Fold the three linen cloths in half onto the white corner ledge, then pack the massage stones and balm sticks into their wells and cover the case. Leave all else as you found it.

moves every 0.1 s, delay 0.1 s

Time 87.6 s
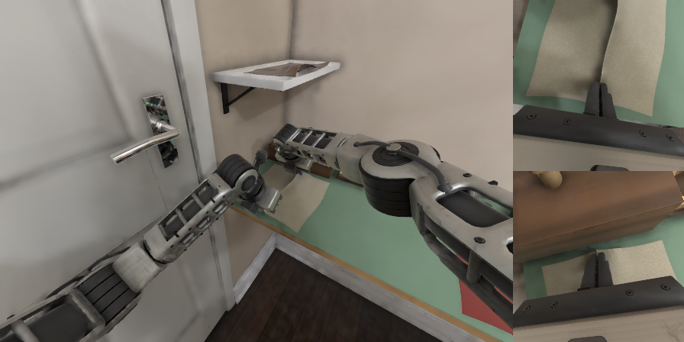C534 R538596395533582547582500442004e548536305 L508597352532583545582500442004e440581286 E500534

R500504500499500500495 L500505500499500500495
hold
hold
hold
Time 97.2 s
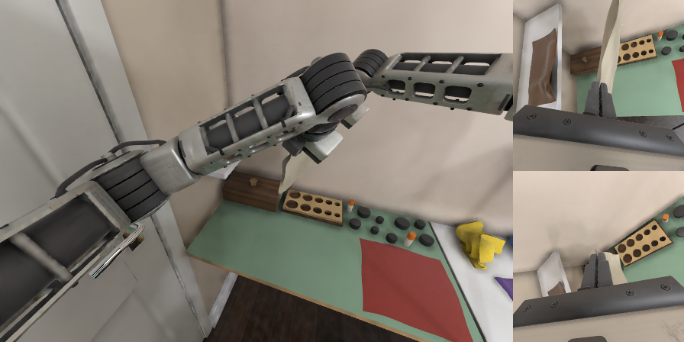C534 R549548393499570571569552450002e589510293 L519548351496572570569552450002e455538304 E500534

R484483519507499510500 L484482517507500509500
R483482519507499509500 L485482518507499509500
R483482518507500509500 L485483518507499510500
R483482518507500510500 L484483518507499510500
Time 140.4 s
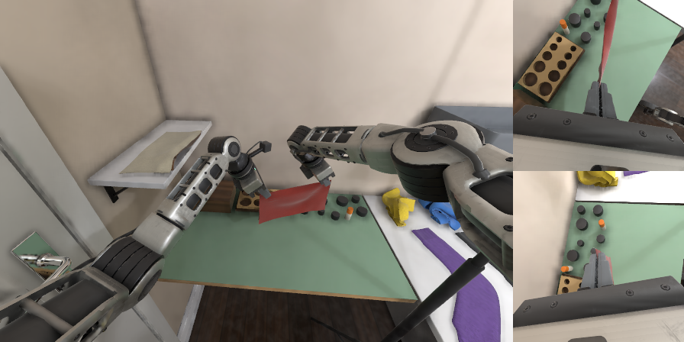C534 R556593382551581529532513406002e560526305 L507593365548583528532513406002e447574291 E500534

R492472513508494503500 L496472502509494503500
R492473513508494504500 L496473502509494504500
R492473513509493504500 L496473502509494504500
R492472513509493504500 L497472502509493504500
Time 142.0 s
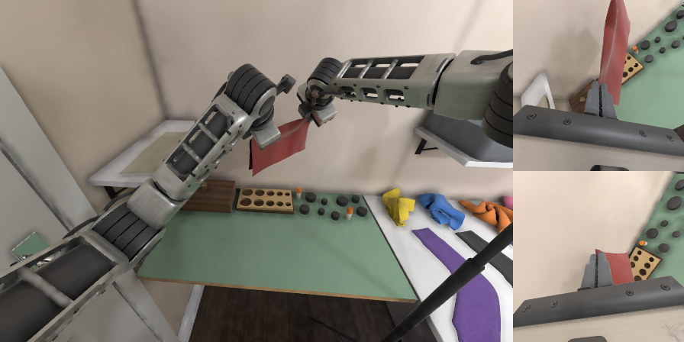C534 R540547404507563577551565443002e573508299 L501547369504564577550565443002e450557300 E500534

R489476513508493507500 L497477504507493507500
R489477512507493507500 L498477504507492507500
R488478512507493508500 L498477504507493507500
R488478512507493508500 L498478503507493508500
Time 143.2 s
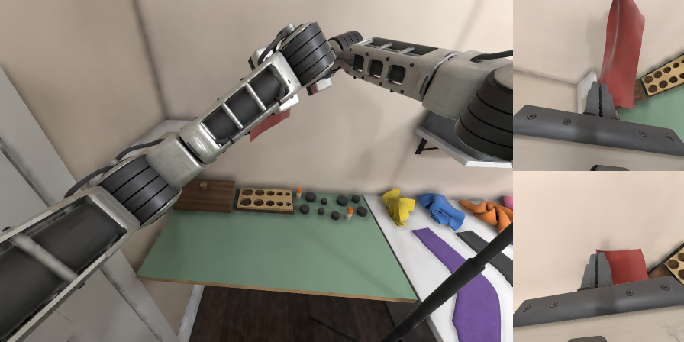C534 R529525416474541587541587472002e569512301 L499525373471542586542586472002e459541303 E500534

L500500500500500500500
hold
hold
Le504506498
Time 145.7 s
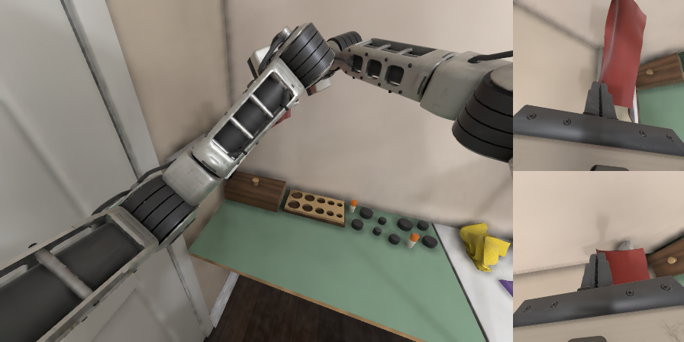C534 R528525416474541587541586472002e571513299 L499525373471542586541587472002e467548300 E500534

B500500564
B500500556
B500500545
B500500532
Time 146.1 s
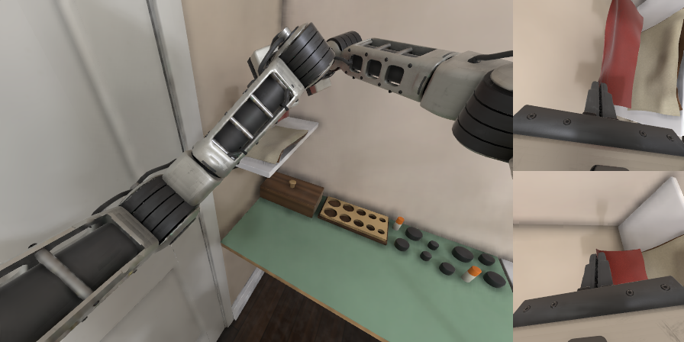C534 R528525416474541587541586472002e569513301 L499525373471542586541587472002e465548300 E500534

R502500499 L502500499 B500500517
hold
R503499500 L503500500
hold
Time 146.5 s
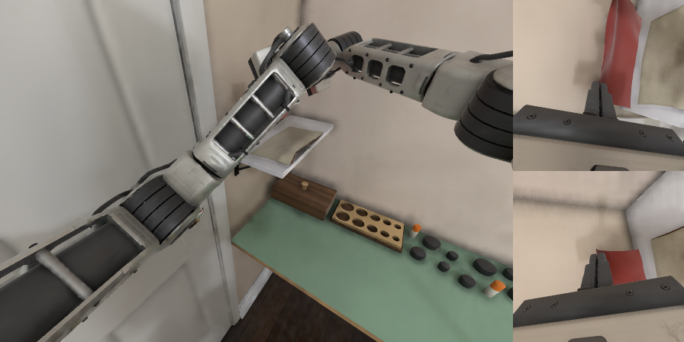C534 R529525416474541587541587472002e569512301 L499525373471542586541587472002e465547300 E500534

hold
hold
hold
hold
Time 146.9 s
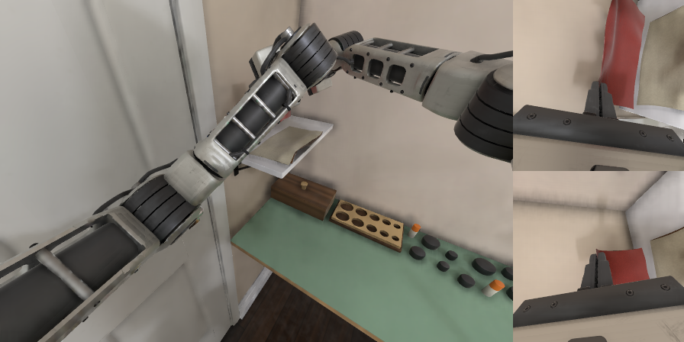C534 R529525416474541587541587472002e569512301 L499525373471542586541587472002e466547300 E500534

hold
R500502501 L500502501
R500505502 L500505503
R500509504500501500500 L499509505
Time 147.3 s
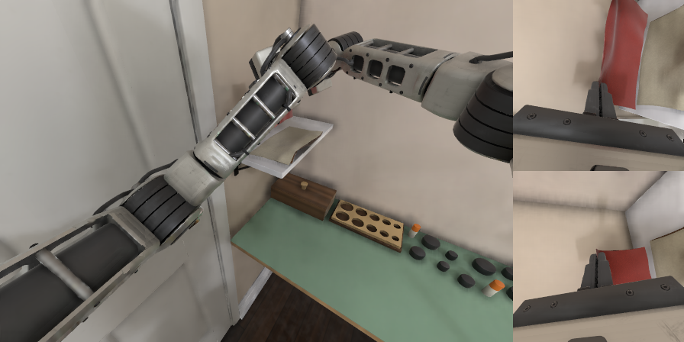C534 R529526416474541587541587472002e569513301 L500526373471542586541587472002e465548300 E500534

R500512505 L498511505500501500500
R500512505 L499512506
R500511505501501500500 L499512506
R500509504 L499509504
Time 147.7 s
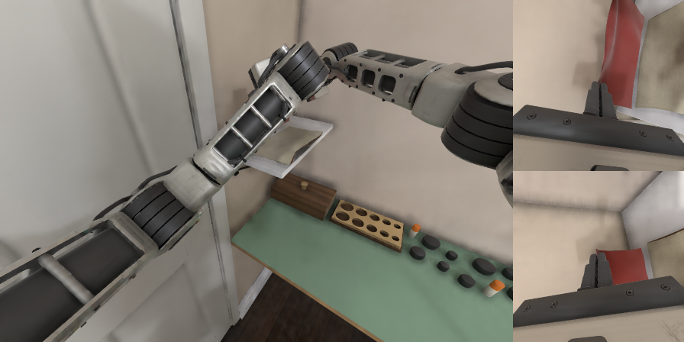C534 R529531418475541588541587471002e566516302 L499531376471542586541587472002e464551299 E500534

R500507503 L499506503500501500500
L500503502
hold
L500500500
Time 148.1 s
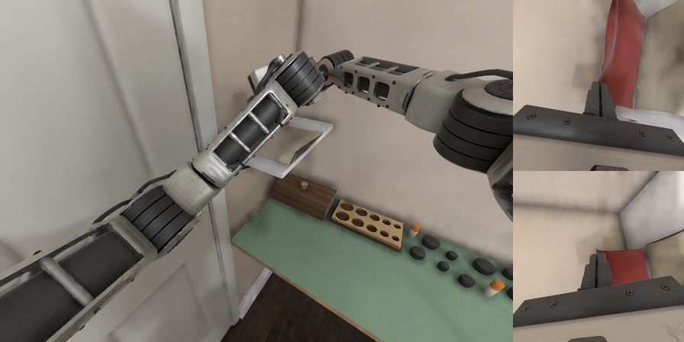C534 R529533419475541588541587471002e566517303 L499533377472542586541587471002e464552299 E500534

hold
R500500500
hold
hold
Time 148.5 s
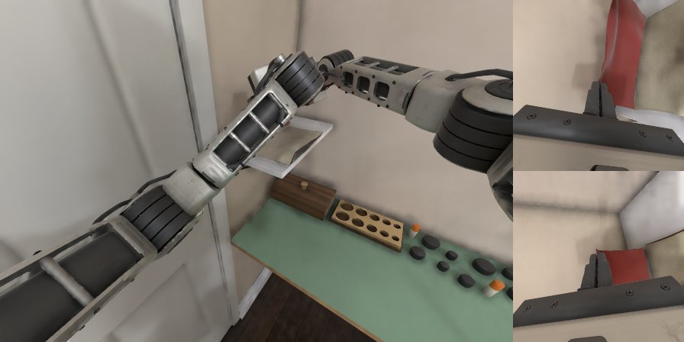C534 R529533419475541588541587471002e566517303 L499533377472542586541587471002e464552299 E500534

R499501501 L498502501
R497503502499500500500 L497503502
R495507503 L495506503
R494510504 L495509503
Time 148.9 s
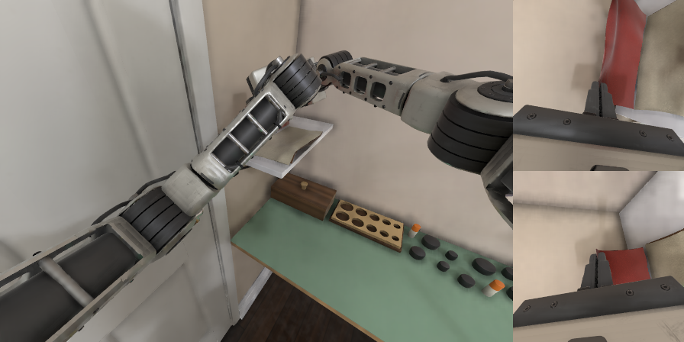C534 R528534420475542588541586471002e563518303 L497534378472542586541587471002e463553299 E500534

R498510502 L499510501
R504509498 L504510498
R508508494 L508508495
R510507493 L510507493
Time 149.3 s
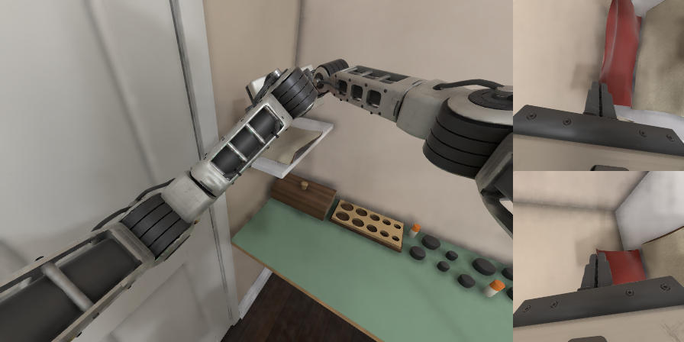C534 R528539419475541588541586471002e566519303 L498539377472542587541587471002e462556298 E500534

R509507493 L509507493
R509508494 L508508494
R509508494 L508508494
R508508494 L509508494
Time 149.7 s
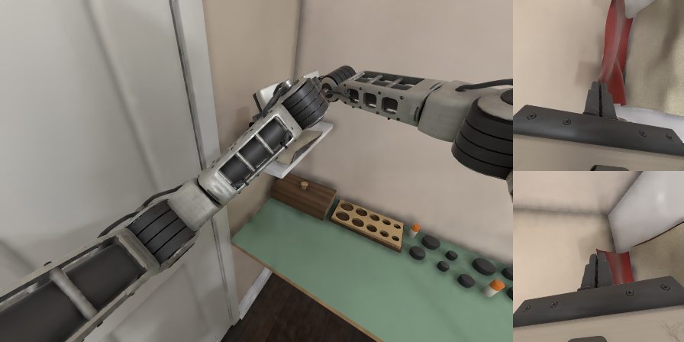C534 R533542417475541588541587471002e573519302 L502542374472542587541587471002e464558297 E500534

R508508494 L509508494
R509508494 L508508494
R509508494 L508508494
R508508494 L509508494
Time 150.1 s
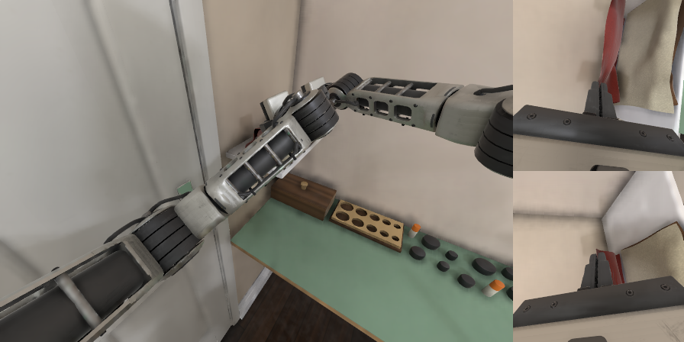C534 R536545414475541588541587471002e579519300 L506545371472542587541587471002e466559295 E500534

R508508494 L509508494
R508509493 L508509494
R508509494 L508509494
R507509494 L508508494
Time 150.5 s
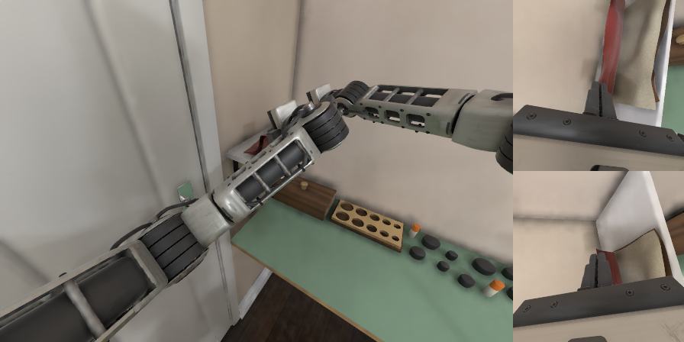C534 R540549411475541588541586471002e584519298 L510549369472542587541587471002e468561294 E500534

R508509494 L508509495
R508509494e509500496 L508509495
R508509495 L508509495
R507508495 L507509494
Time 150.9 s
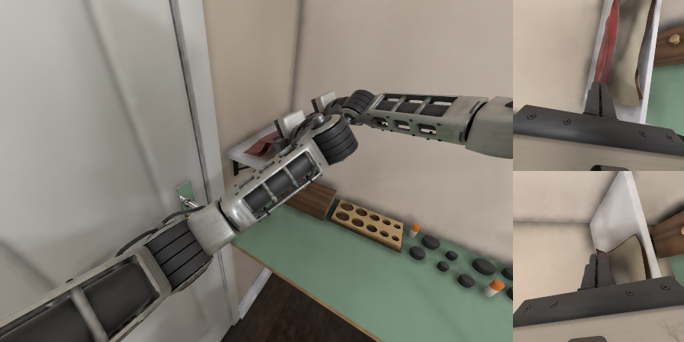C534 R544554409475541588541586471002e588520296 L514554366472542586541587471002e470563292 E500534

R508509495 L507509494
R507509495 L508509495
R506508496 L506508496
R504506497 L504506497
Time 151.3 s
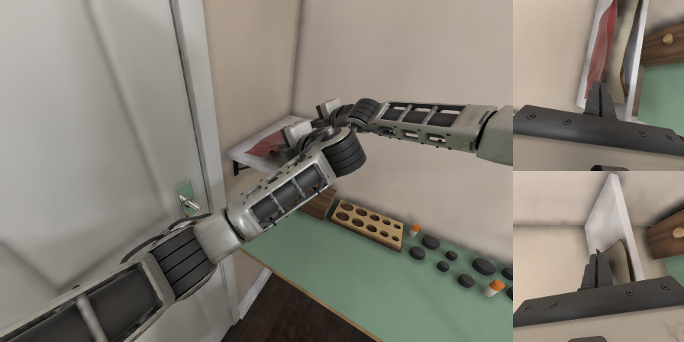C534 R546557407475541588541586471002e591522295 L516557364472542586541587471002e472565290 E500534

R503504498 L502503498
hold
hold
hold
R498496501 L499497502
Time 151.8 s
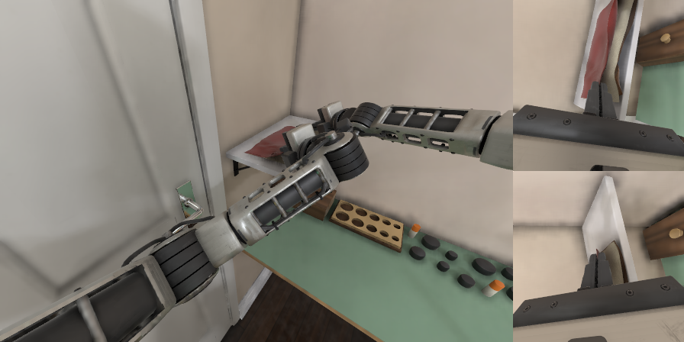C534 R547558406475541588541586471002e592523294 L517558364472542586541587471002e472565290 E500534

R496493503 L497494503
R494490505 L494491504
R493488505 L492488505
R492487506 L492487506
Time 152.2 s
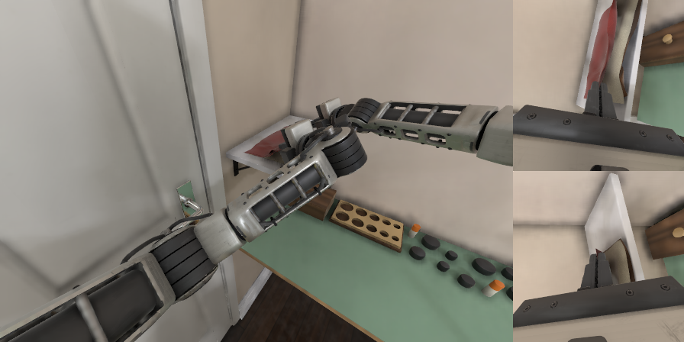C534 R545555408475541588541586471002e590521295 L515555365472542586541587471002e471563291 E500534

R492486506501500500500e489490504 L492486506500499500500
R491487506e489492504 L491487506
R491486506 L491487506
R491487506 L491487506
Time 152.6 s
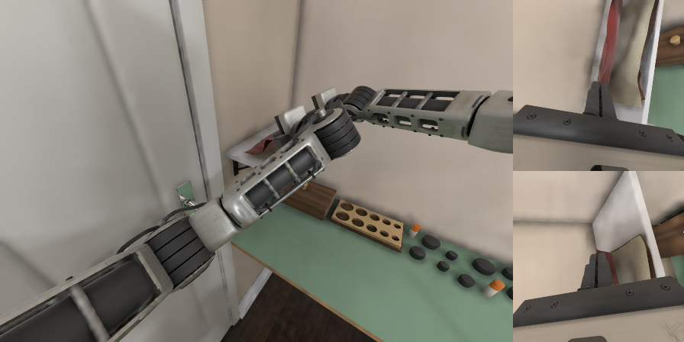C534 R541549410475541588541587471002e585518297 L511549368472542586541587471002e470560293 E500534

R492487506 L492487506
R491488506 L492487506
R491487507 L491487506
R491487507 L490487507
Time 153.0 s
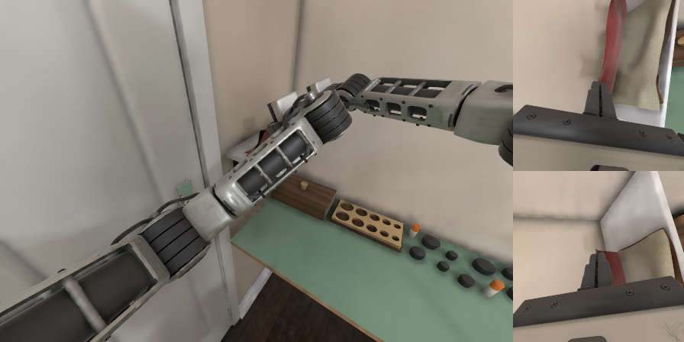C534 R537542413475541588541587471002e580517299 L507542371472542586541587471002e468557295 E500534

R491488507 L490488507
R491488506 L491488506
R491488506 L491487506
R491487506 L491487506
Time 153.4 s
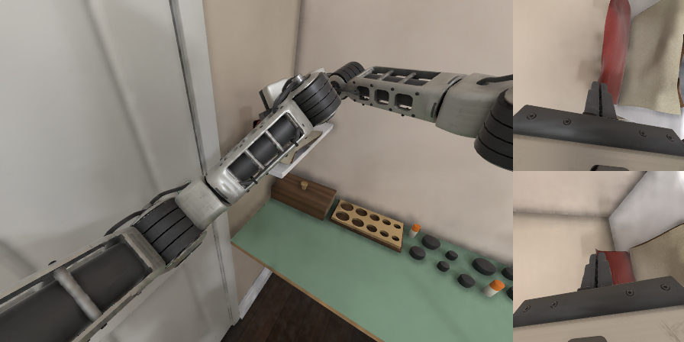C534 R533537416475541588541587471002e574516301 L503537374472542586541587471002e467554297 E500534

R491488506 L492488506
R493490505 L493490505
R496493504 L495493503
L498496502
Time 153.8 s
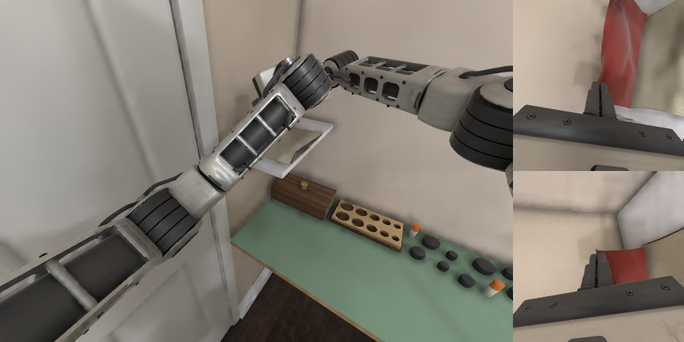C534 R530533418475541588541587471002e568516302 L500533376472542586541587471002e465552298 E500534

R499499501
L500500500
hold
hold
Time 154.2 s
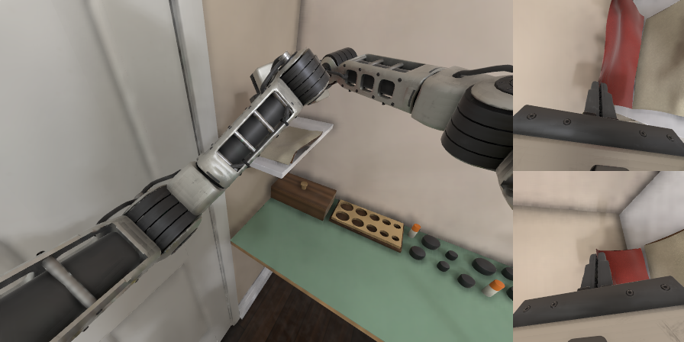C534 R530532418475541588541587471002e567516302 L500532376472542586541587471002e465551299 E500534

hold
hold
hold
hold
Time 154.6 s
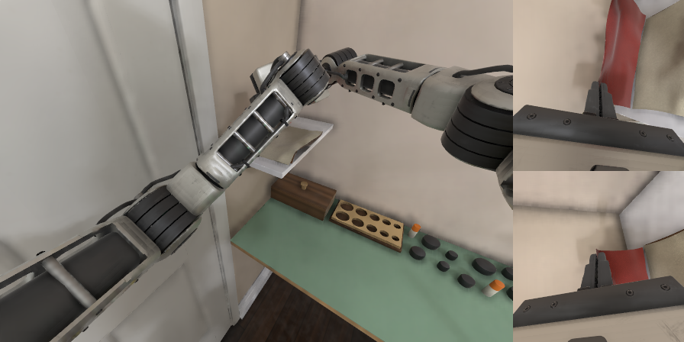C534 R530532418475541588541587471002e567516302 L500532376472542586541587471002e465551299 E500534

hold
hold
hold
hold
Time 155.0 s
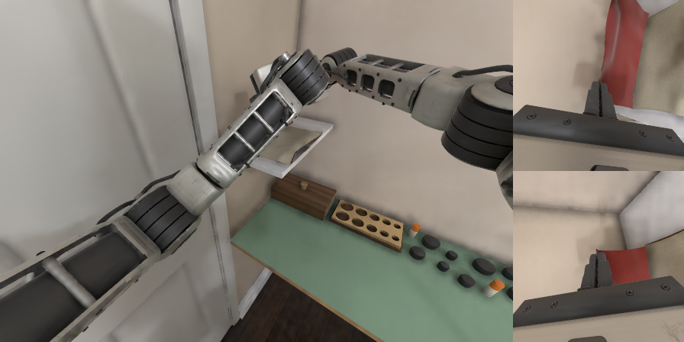C534 R530532418475541588541587471002e567516302 L500532376472542586541587471002e465551299 E500534

hold
hold
hold
hold
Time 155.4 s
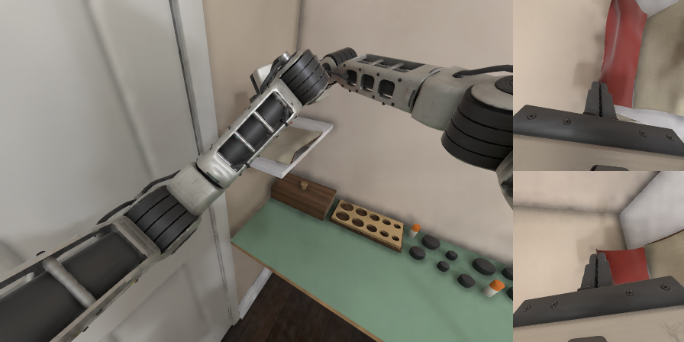C534 R530532418475541588541587471002e567516302 L500532376472542586541587471002e465551299 E500534

hold
R498502501 L498502501
R497504502 L496504502
R497507503 L496507503
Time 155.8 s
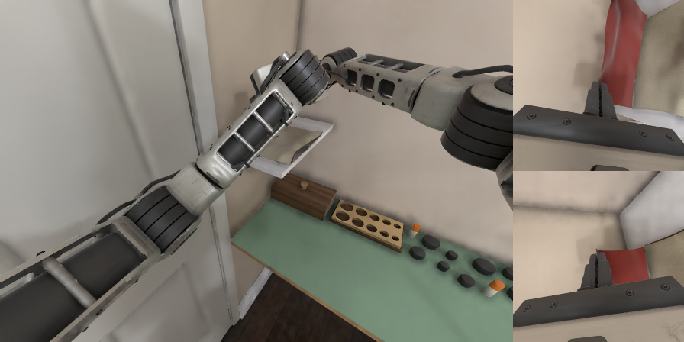C534 R529533419475541588541587471002e566517303 L499533376472542586541587471002e465552299 E500534

R498509502 L498509501
R503507498 L503508497
R509505494 L508505494
R512504492 L512503492
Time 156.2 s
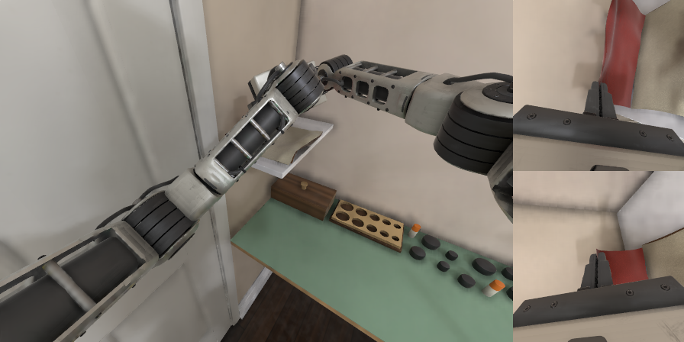C534 R531536418475541588541587471002e569517302 L500536375472542586541587471002e465554298 E500534

R511504492 L512504492
R510505492 L511506493
R510506492 L510506493
R510507493 L510506493500501500500
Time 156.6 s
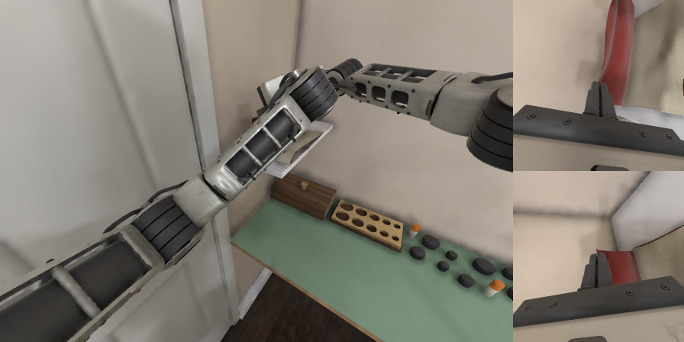C534 R535538415475541588541587471002e577516300 L505538373472542586541587471002e468555296 E500534

R510507493 L510507493
R509507493 L509508493
R509508493e511496495 L509508493
R509509494 L509508494
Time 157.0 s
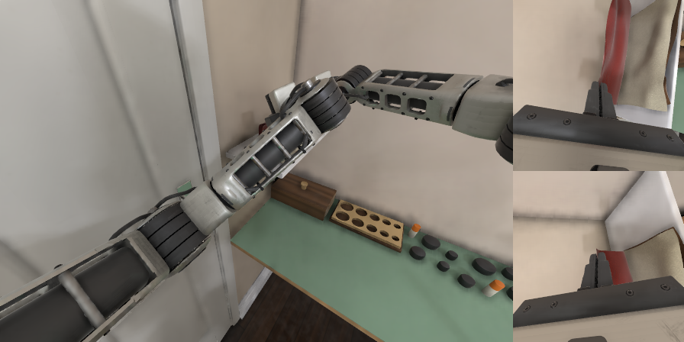C534 R539541412475541588541587471002e583515298 L509541370472542586541587471002e470557295 E500534

R508509494 L509509494
R508510494 L508510494
R508511494 L507510495
R508511495 L507511495
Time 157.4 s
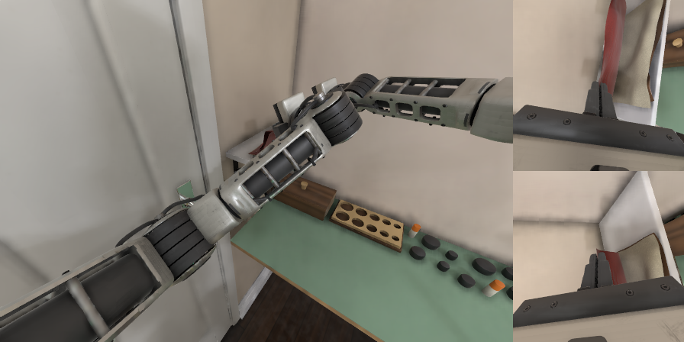C534 R543546409475541588541587471002e587516296 L513546367472542586541587471002e471559293 E500534

R507511495 L508511495
R507511495 L507511495
R507511495 L507511495
R507511496 L507511495
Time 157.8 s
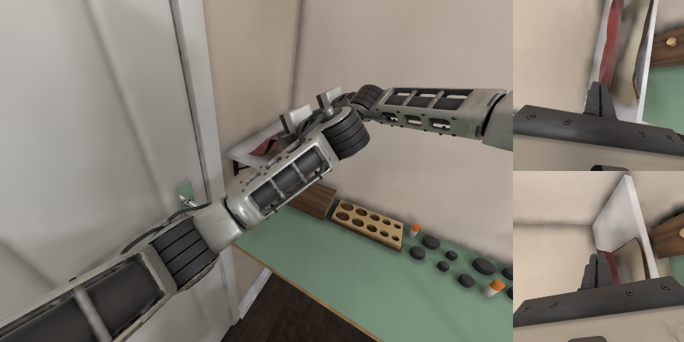C534 R546550407475541588541587471002e591518294 L516550365472542586541587471002e473562291 E500534

R506511496 L506511495
R506511496 L506512496
R505511496 L506512496e500503498
R505510497 L504509497
